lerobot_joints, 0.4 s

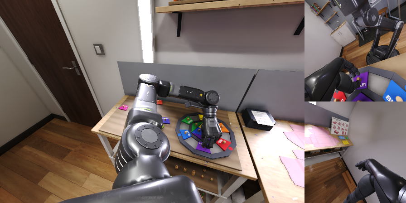R joints 20 128 27 92 125 -90 17, 314 -386 552, 0 0 -100, 100 0 0, 96, tips 15 -12 123, 21 106 124, 4 106 125, -13 107 122, -28 104 102. L joints 70 82 -83 97 -53 79 83, 328 377 66, -5 -6 -100, 23 97 -7, 13, tips 15 -33 125, 24 -60 126, 6 -63 125, -10 -40 62, -22 -39 56. Torso joints 276. Base. Head 79 36. Camera 34 87 582, 12 80 -59, 98 -19 -5
{"right_j1.pos": 19.8, "right_j2.pos": 128.0, "right_j3.pos": 26.6, "right_j4.pos": 91.7, "right_j5.pos": 125.3, "right_j6.pos": -90.1, "right_j7.pos": 17.3, "right_grip.pos": 100, "right_thumb_x.pos": 14.9, "right_thumb_y.pos": -12.0, "right_thumb_z.pos": 123.1, "right_index_x.pos": 21.1, "right_index_y.pos": 105.6, "right_index_z.pos": 124.2, "right_middle_x.pos": 3.9, "right_middle_y.pos": 106.3, "right_middle_z.pos": 125.3, "right_ring_x.pos": -12.6, "right_ring_y.pos": 106.7, "right_ring_z.pos": 121.6, "right_little_x.pos": -28.2, "right_little_y.pos": 104.3, "right_little_z.pos": 102.2, "left_j1.pos": 70.4, "left_j2.pos": 81.7, "left_j3.pos": -82.7, "left_j4.pos": 96.5, "left_j5.pos": -53.1, "left_j6.pos": 79.2, "left_j7.pos": 82.8, "left_grip.pos": 14, "left_thumb_x.pos": 14.7, "left_thumb_y.pos": -32.8, "left_thumb_z.pos": 124.5, "left_index_x.pos": 24.2, "left_index_y.pos": -59.5, "left_index_z.pos": 126.4, "left_middle_x.pos": 6.3, "left_middle_y.pos": -62.5, "left_middle_z.pos": 125.2, "left_ring_x.pos": -9.7, "left_ring_y.pos": -40.3, "left_ring_z.pos": 62.5, "left_little_x.pos": -21.5, "left_little_y.pos": -39.3, "left_little_z.pos": 56.5, "t1.pos": 276.2, "forward.pos": 0.0, "left.pos": 0.0, "turn_left.pos": 0.0, "pan.pos": 79.1, "tilt.pos": 35.6}

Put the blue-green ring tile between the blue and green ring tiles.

{"right_j1.pos": 19.8, "right_j2.pos": 128.0, "right_j3.pos": 26.6, "right_j4.pos": 91.7, "right_j5.pos": 125.3, "right_j6.pos": -90.1, "right_j7.pos": 17.3, "right_grip.pos": 100, "right_thumb_x.pos": 14.9, "right_thumb_y.pos": -12.0, "right_thumb_z.pos": 123.1, "right_index_x.pos": 21.1, "right_index_y.pos": 105.6, "right_index_z.pos": 124.3, "right_middle_x.pos": 3.9, "right_middle_y.pos": 106.3, "right_middle_z.pos": 125.3, "right_ring_x.pos": -12.6, "right_ring_y.pos": 106.7, "right_ring_z.pos": 121.6, "right_little_x.pos": -28.2, "right_little_y.pos": 104.3, "right_little_z.pos": 102.2, "left_j1.pos": 67.6, "left_j2.pos": 97.3, "left_j3.pos": -83.6, "left_j4.pos": 106.3, "left_j5.pos": -49.4, "left_j6.pos": 70.7, "left_j7.pos": 85.5, "left_grip.pos": 28, "left_thumb_x.pos": 14.8, "left_thumb_y.pos": -26.2, "left_thumb_z.pos": 124.5, "left_index_x.pos": 24.2, "left_index_y.pos": -68.5, "left_index_z.pos": 125.4, "left_middle_x.pos": 6.3, "left_middle_y.pos": -67.5, "left_middle_z.pos": 125.2, "left_ring_x.pos": -9.7, "left_ring_y.pos": -40.2, "left_ring_z.pos": 65.3, "left_little_x.pos": -21.6, "left_little_y.pos": -39.2, "left_little_z.pos": 59.3, "t1.pos": 276.3, "forward.pos": 0.0, "left.pos": -0.1, "turn_left.pos": 0.0, "pan.pos": 79.1, "tilt.pos": 35.6}
